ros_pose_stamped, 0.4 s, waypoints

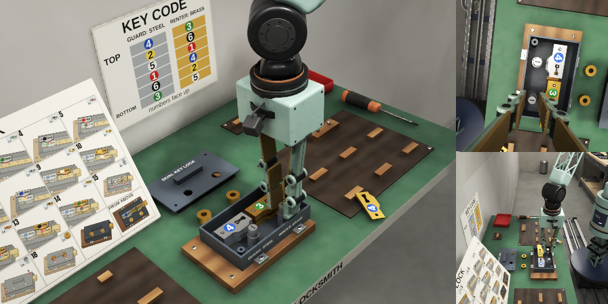R 776 139 82, 0 0 -100, 85 -52 0, 27. Base. Camera 619 887 750, 26 -77 -59, -96 -26 -8
pose: {position: {x: 0.7764, y: 0.1394, z: 0.0821}, orientation: {x: -0.872, y: -0.490, z: 0.002, w: 0.000}}
gripper: {position: 0.0275}
base: {forward: 0.0000, left: 0.0000, turn_left: 0.000}

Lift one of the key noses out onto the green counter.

pose: {position: {x: 0.7760, y: 0.1393, z: 0.0813}, orientation: {x: -0.872, y: -0.490, z: 0.001, w: 0.000}}
gripper: {position: 0.0005}
base: {forward: 0.0000, left: -0.0002, turn_left: 0.000}
